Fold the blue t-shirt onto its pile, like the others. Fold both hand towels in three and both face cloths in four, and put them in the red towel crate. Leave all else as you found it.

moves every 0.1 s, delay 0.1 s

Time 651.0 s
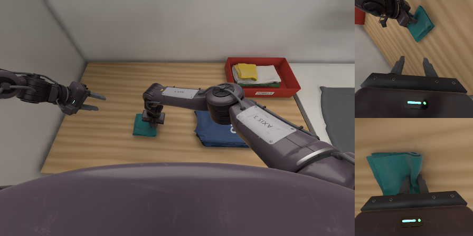C562 R466684335484599501598516490021e534578301 L418626335541585534434553446050e369549241 E500562

R498503498
R498503498
hold
hold
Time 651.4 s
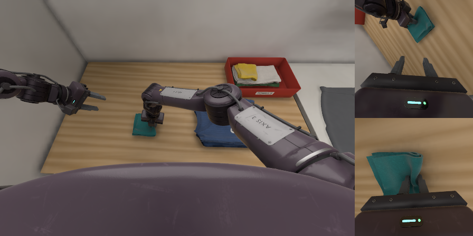C562 R465684335484599501598516490021e532579301 L418626335541585534434553446050e369549241 E500562

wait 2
R500503498500500500490
R500503498500500500490
R500503497500500500490
R501503497500500500490
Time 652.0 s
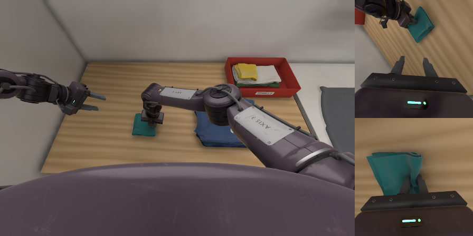C562 R465684335484599502598516490016e532579301 L418626335541585534434553446050e369549241 E500562

R501503497500500500492
R501503497500500500492
R502503497500500499494
R502503497500500499494
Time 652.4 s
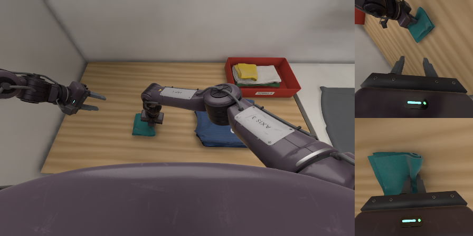C562 R465684335484599502598516491012e532578301 L418626335541585534434553446050e369549241 E500562

R502504498499500500494
hold
R502503497500500500500
hold
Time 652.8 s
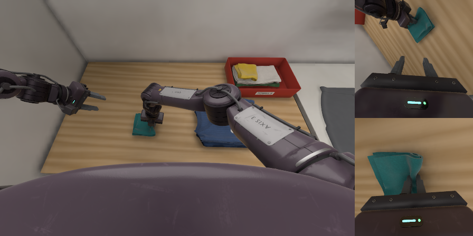C562 R465684335484599501598516491012e532578301 L418626335541585534434553446050e369549241 E500562

hold
R498494498500500502500
R494484498500501504500
R493479499500501505500
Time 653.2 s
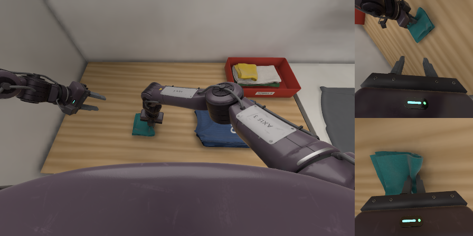C562 R464681335482598502598518491011e533578301 L418626335541585534435553446050e370549241 E500562

R494475499501501505500
R497473499501503506500
R500472500500505506500
R504470501500508506500
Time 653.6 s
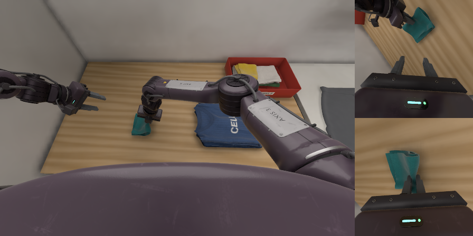C562 R461671334475597504596525487011e541574305 L418626334541585534435553446050e370549240 E500562

R507468502500511506500
R510468502500512506500e528490506
R513468502500512506500
R515470502500512506500
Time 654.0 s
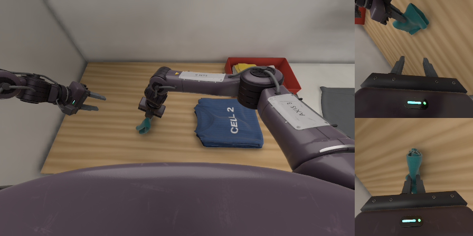C562 R464657336468594509590534472011e554571308 L418626334541585534435553446050e370549240 E500562

R516471503500513506500
R517475503500514505500
R518478503501514504500
R519480503502515504500
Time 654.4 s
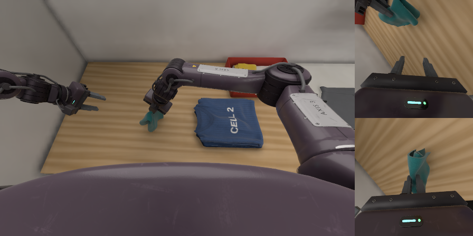C562 R471645337463591516579540454010e567568308 L418626334541585534434553446050e369549240 E500562

R521480503503516503500
R523481503503516502500
R525481504503516502500
R526482504503515503500
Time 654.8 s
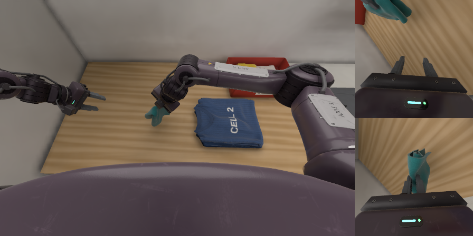C562 R481637339464589529564546439010e578567306 L418626334541585534435553446050e369549240 E500562

R527483503503515503500
R529484503503516502500
R531485503503516502500
R531486504503515503500e520493492
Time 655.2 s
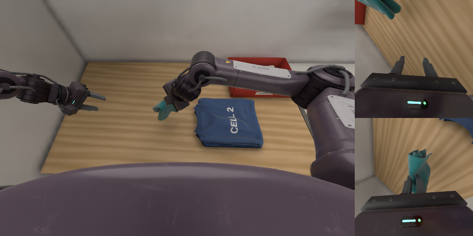C562 R493629341469586541546551428010e587566303 L418626334541585534435553446050e369549240 E500562

R532487504503514503500
R533489504503514502500
R533491503503514502500
R533492503503514502500
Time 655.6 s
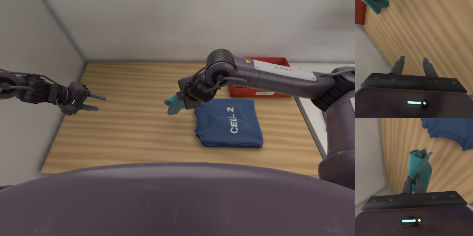C562 R507624343476583551528556422010e596563299 L418626334541585534435553446050e369549240 E500562

R533493504502513502500
R532494504502512502500
R532496503503512502500
R531498502503512502500
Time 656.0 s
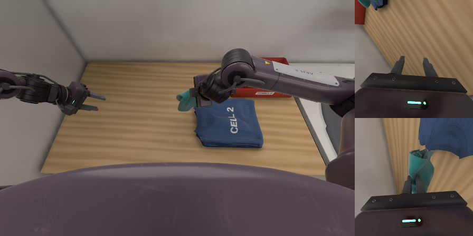C562 R521621345484580558510560420010e605562293 L418626334541585534435553446050e369549240 E500562

R528498502502510501500e513494490
R518499501501506501500e507496493
hold
hold
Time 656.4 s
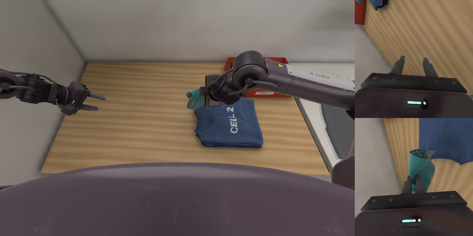C562 R530621346490578561500561421010e610560288 L417626335541585534434553446050e369549241 E500562

hold
hold
hold
hold
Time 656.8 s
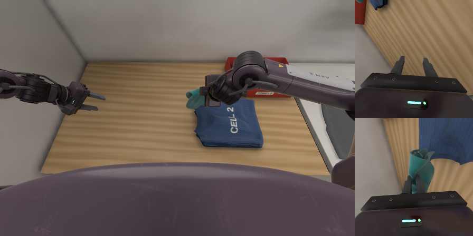C562 R530621346490578561500561421010e610561288 L418626335541585534435553446050e369549240 E500562

hold
R501499499
hold
hold
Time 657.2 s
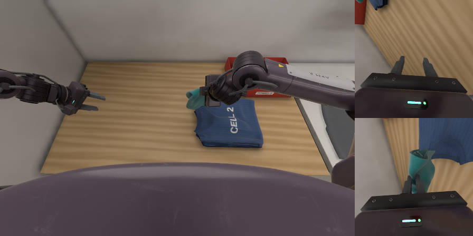C562 R530621346490578561500562421010e610561288 L417626335541585534434553446050e369549240 E500562

hold
hold
B500499500
B501494501
B502486502
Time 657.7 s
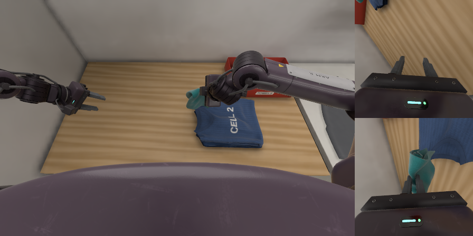C562 R530621346490578561500562421010e610561288 L418626335541585534435553446050e369549240 E500562

L503498499500500500500 B503477503
B504469505
L505498499 B505461507
B506453507
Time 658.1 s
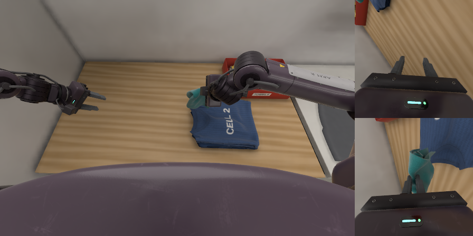C562 R531621347490578561500562421010e612561287 L419626335541585534435553446050e371549241 E500562

B507447508
B508443509
B508439510
B508436511
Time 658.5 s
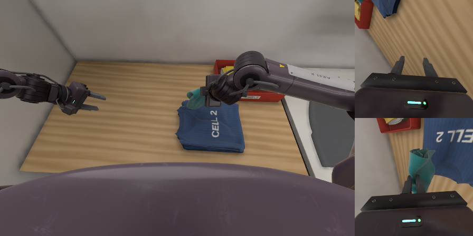C562 R530621347490578561500562421010e611561288 L418626335541585534435553446050e369549241 E500562

B509435511
B509435510
B509436510
B508439510
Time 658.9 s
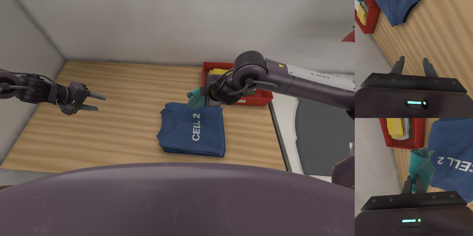C562 R530621347490578561500562421010e610561288 L418626335541585534435553446050e369549241 E500562

B508443510
B507447509
B506453508
B505460506
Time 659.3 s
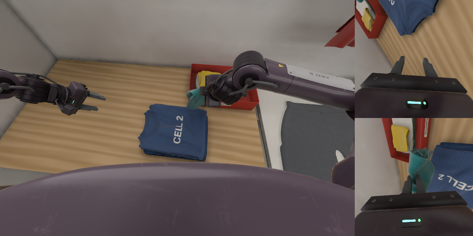C562 R530621346490578561499561421010e609561288 L417626334541585534435553446050e368549240 E500562

B504468505
B503476504
B502484503
hold
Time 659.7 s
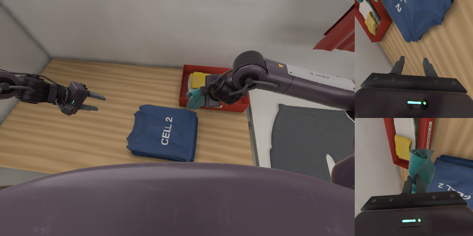C562 R529621346490578561499561421010e609561288 L417626334541585534434553446050e368549240 E500562

hold
hold
hold
hold
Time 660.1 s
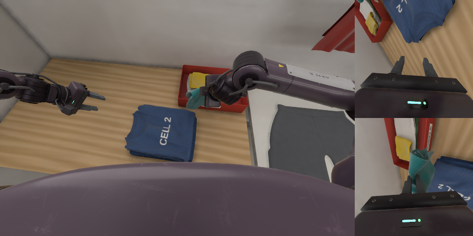C562 R530621346490578561500562421010e610561288 L417626334541585534435553446050e369549240 E500562

hold
hold
hold
hold
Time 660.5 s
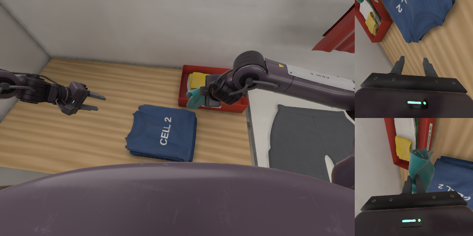C562 R530621346490578561499561421010e610561288 L418626334541585534435553446050e369549240 E500562

hold
hold
hold
R510500507502501500500
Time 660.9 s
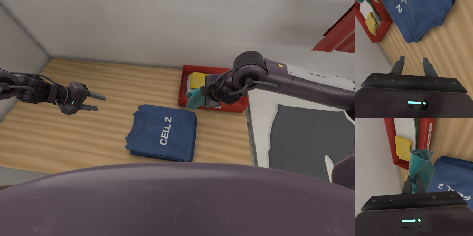C562 R530621346490578561500561421010e610561288 L418626334541585534435553446050e369549240 E500562

R517502515503501500500
R521503518503501500500
R522503520504501500500
R522504522505501500500
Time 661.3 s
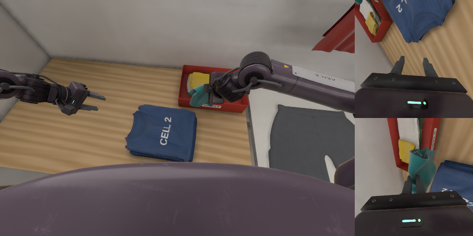C562 R536622352491577564499564423010e614561284 L418626334541585534435553446050e369549240 E500562

R522504523505501500500
R523505524505502500500
R523506525505502500500
R523506526505501500500
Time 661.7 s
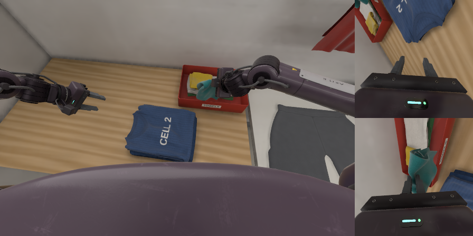C562 R545624363493572569497569427010e618561278 L417626334541585534435553446050e369549240 E500562

R523506527505501500500
R522507528505502500500e499500502
R522507528506502500500
R521507529506502499500
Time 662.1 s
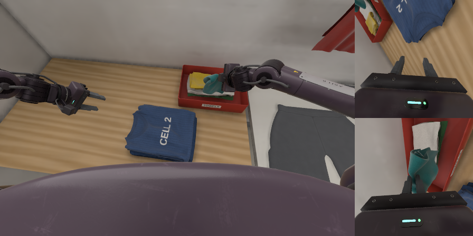C562 R555628376495568573496573432010e618562277 L417626334541585534435553446050e369549240 E500562

R520509529505503499500
R519509529506503499500
R518509528506503499500
R517510528506503498500
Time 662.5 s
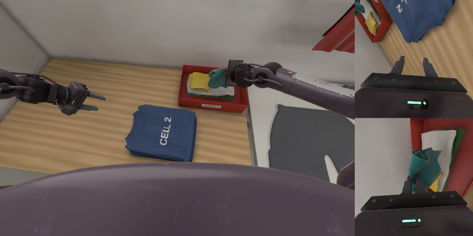C562 R564632389499562579495578438010e616564280 L417626334541585534435553446050e369549240 E500562

R516510528506503498500
R515510527506503498500
R514510526506503499500e482508516
R512511525505503499500
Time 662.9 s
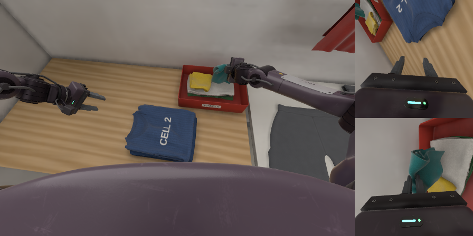C562 R572637402505555583495583445010e610568285 L417626334541585534435553446050e369549240 E500562

R511510524505503499500
R510510522505503499500
R509509519504503499500
R505505510
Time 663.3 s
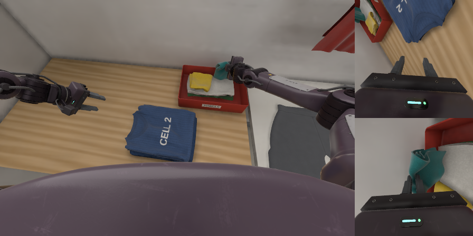C562 R577642414509549587494587451010e602572291 L417626334541585534435553446050e369549240 E500562

R501501502501500500500
hold
hold
hold
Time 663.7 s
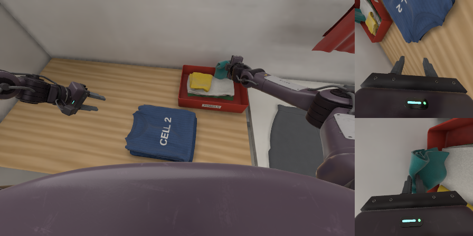C562 R579643417511547587494588453010e599574292 L417626334541585534435553446050e369549240 E500562

hold
R499500499
hold
hold
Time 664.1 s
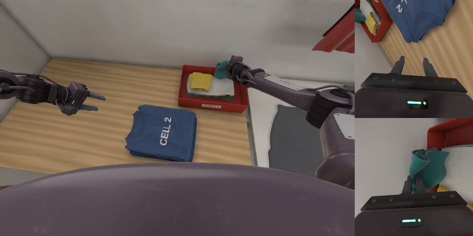C562 R578644417511547587494588453010e599574293 L417626334541585534435553446050e369549240 E500562

hold
hold
hold
R500499505
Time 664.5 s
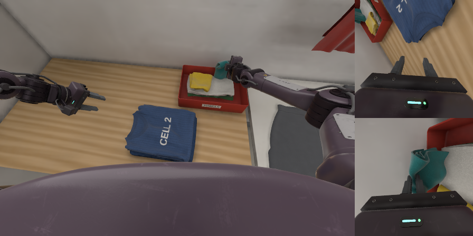C562 R578644417511547587494588453010e599574293 L417626334541585534435553446050e369549240 E500562

R500499511
R500499513
R500499511
R500499508
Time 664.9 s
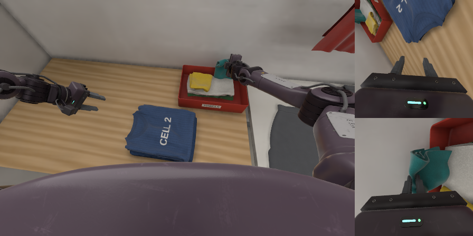C562 R578644421511547587494588453010e594575295 L417626334541585534435553446050e369549240 E500562

R500500505
R500504502500500500500
R500508499499500500500
R500511497498500500500
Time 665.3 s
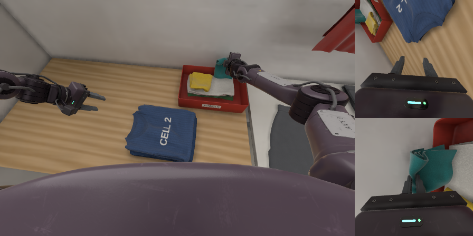C562 R578645424511548587494588453010e590576297 L417626334541585534435553446050e369549240 E500562

R500511495497500500500
R499508492497500501500
R500506489497500501500
R500504486496500500500
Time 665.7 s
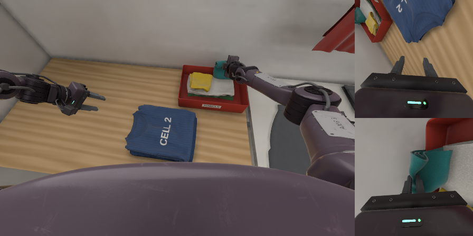C562 R577650423510551585493586449010e588578297 L417626334541585534435553446050e369549240 E500562

R499504483496500500500
R499503483497500501500
R499504483496500501500
R499505485496500500500e505496499
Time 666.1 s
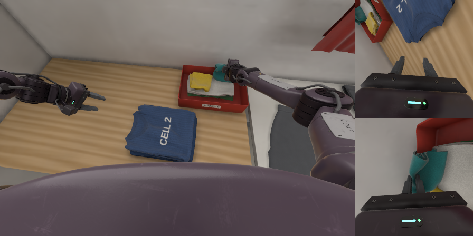C562 R577652417510556582493583444010e594577295 L417626334541585534435553446050e369549240 E500562

R499506486496500500500
R499506488496500501500
R500506488495500501500
R499507488495500501500
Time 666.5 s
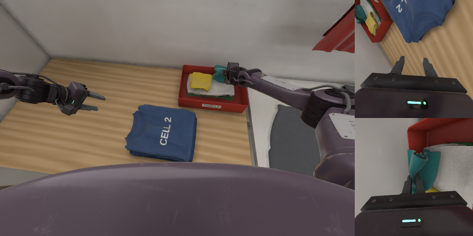C562 R576655411510561579492579440010e597575293 L417626334541585534435553446050e369549240 E500562

R499507489496500501500
R500507490496500500500
R500507491496500500500
R500507492496500501500
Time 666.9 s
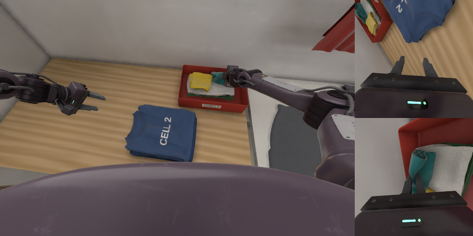C562 R575658406509566574492575434010e598575293 L417626334541585534435553446050e369549240 E500562

R500506492497500501500
R500503495498500500500
hold
hold
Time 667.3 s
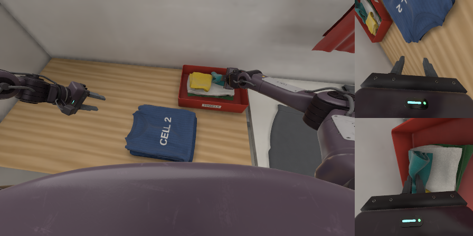C562 R575661404509569571491572431010e598576292 L417626334541585534435553446050e369549240 E500562

hold
hold
R501492499503500500500
R501485500506500499500
R501481500508500499500
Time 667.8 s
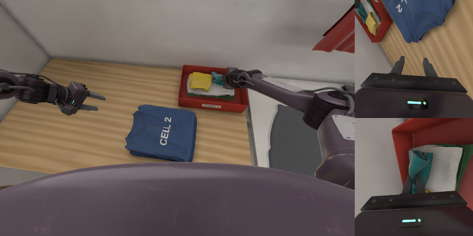C562 R575660404509568572491573432010e599575292 L417626334541585534435553446050e369549240 E500562

R501480502509500499500
R501481504510500499500
R501481505510500499500
R502481506510500499500
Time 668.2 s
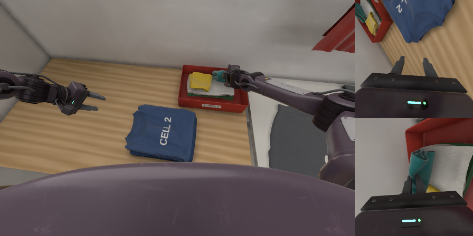C562 R575651406510558581492581442010e603574290 L417626334541585534435553446050e369549240 E500562

R502482507511500499500
R502484508513500498500
R502485509515500498500e491506506
R502486511516500498500e487507507
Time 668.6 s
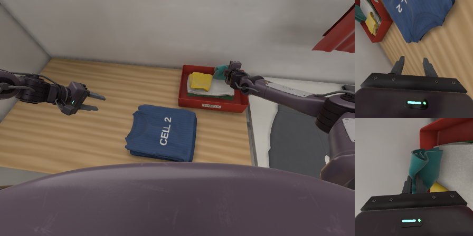C562 R576644409511544589494590456009e603574289 L417626334541585534435553446050e369549240 E500562

R502487513515500498500
R502489513513500499500
R502490511512500499500
R501494505
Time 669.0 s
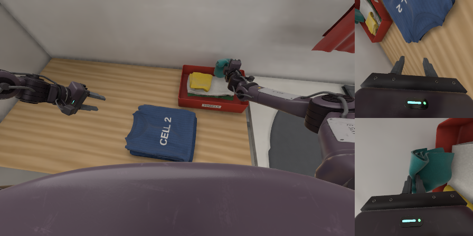C562 R576639415512524596497597476009e598578291 L417626334541585534435553446050e369549240 E500562

hold
R502498499501500500500
hold
R500500499501500500500
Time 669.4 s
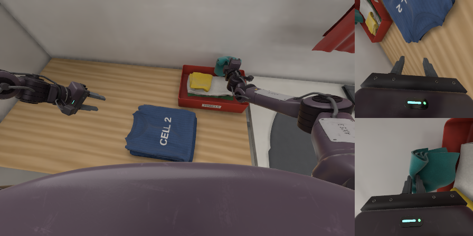C562 R577638417512518598497598482009e595579292 L417626334541585534435553446050e369549240 E500562

hold
R500499498
hold
hold
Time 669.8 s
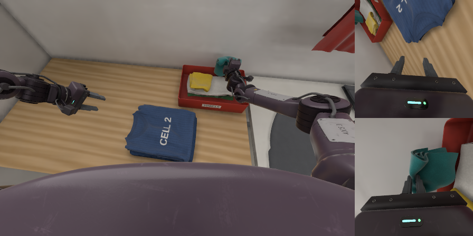C562 R577638417512518598497598482009e595580292 L417626334541585534435553446050e369549240 E500562

hold
hold
hold
hold
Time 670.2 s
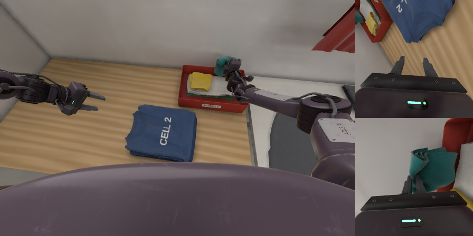C562 R577638417512518598497598483009e595580292 L417626334541585534435553446050e369549240 E500562

hold
R501499504
R502499508500500500500
R502500510499500500500
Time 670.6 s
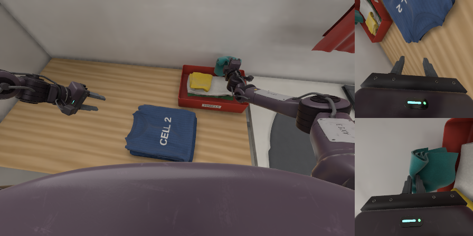C562 R577638418512517598497598483009e594580293 L417626334541585534435553446050e369549240 E500562

R503500510499500500500
R502500509499500500500
R502500507
R501501505499500500500
